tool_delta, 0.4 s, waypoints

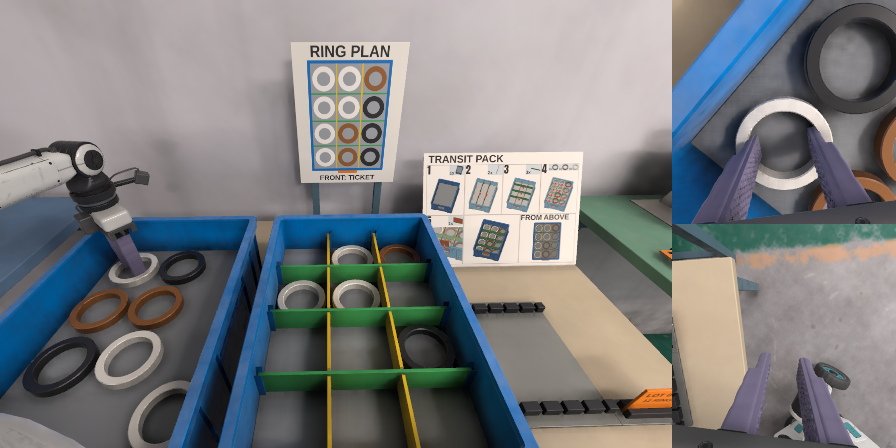R 520 335 -22, 0 100 0, -19 0 -98, 28. L -455 473 494, 0 100 0, 79 0 -61, 50. Base. Camera 1290, 0 58 81, 100 0 0

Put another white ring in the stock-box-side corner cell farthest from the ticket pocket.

L502502485500500500502 B500500500
